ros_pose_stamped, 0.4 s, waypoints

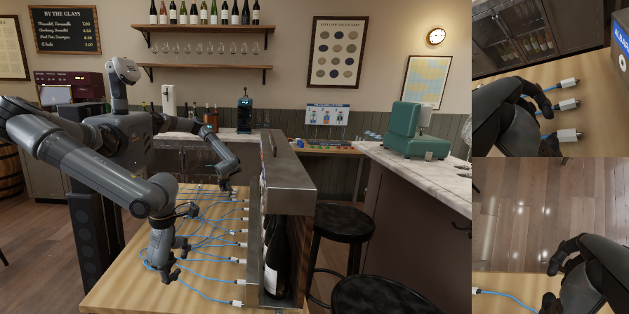R 426 -460 178, 34 50 -80, -41 -69 -60, 11, tips 17 27 107, 26 66 109, 6 43 75, -13 41 67. L 475 328 22, 26 1 -97, 37 -92 9, 11, tips 18 -27 108, 26 -66 109, 6 -44 75, -13 -40 67. Base. Camera 601 -997 636, -7 96 -28, 100 8 2
right_pose: {position: {x: 0.4258, y: -0.4604, z: 0.1782}, orientation: {x: -0.913, y: 0.257, z: -0.101, w: 0.300}}
right_gripper: {position: 0.0113}
right_thumb: {thumb_x: 0.0172, thumb_y: 0.0266, thumb_z: 0.1074}
right_index: {index_x: 0.0257, index_y: 0.0655, index_z: 0.1089}
right_middle: {middle_x: 0.0056, middle_y: 0.0434, middle_z: 0.0750}
right_ring: {ring_x: -0.0131, ring_y: 0.0405, ring_z: 0.0666}
left_pose: {position: {x: 0.4749, y: 0.3280, z: 0.0224}, orientation: {x: 0.972, y: 0.195, z: 0.128, w: 0.020}}
left_gripper: {position: 0.0113}
left_thumb: {thumb_x: 0.0177, thumb_y: -0.0269, thumb_z: 0.1078}
left_index: {index_x: 0.0257, index_y: -0.0658, index_z: 0.1090}
left_middle: {middle_x: 0.0056, middle_y: -0.0436, middle_z: 0.0751}
left_ring: {ring_x: -0.0131, ring_y: -0.0401, ring_z: 0.0666}
base: {forward: 0.0000, left: 0.0000, turn_left: 0.000}

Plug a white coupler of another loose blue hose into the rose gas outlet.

right_pose: {position: {x: 0.4262, y: -0.4594, z: 0.1784}, orientation: {x: -0.913, y: 0.257, z: -0.101, w: 0.300}}
right_gripper: {position: 0.0115}
right_thumb: {thumb_x: 0.0172, thumb_y: 0.0267, thumb_z: 0.1074}
right_index: {index_x: 0.0254, index_y: 0.0656, index_z: 0.1084}
right_middle: {middle_x: 0.0056, middle_y: 0.0432, middle_z: 0.0746}
right_ring: {ring_x: -0.0135, ring_y: 0.0405, ring_z: 0.0659}
left_pose: {position: {x: 0.4746, y: 0.3258, z: 0.0079}, orientation: {x: 0.972, y: 0.195, z: 0.128, w: 0.020}}
left_gripper: {position: 0.0091}
left_thumb: {thumb_x: 0.0177, thumb_y: -0.0289, thumb_z: 0.1078}
left_index: {index_x: 0.0257, index_y: -0.0628, index_z: 0.1090}
left_middle: {middle_x: 0.0056, middle_y: -0.0436, middle_z: 0.0752}
left_ring: {ring_x: -0.0133, ring_y: -0.0398, ring_z: 0.0667}
base: {forward: 0.0001, left: 0.0000, turn_left: -0.001}
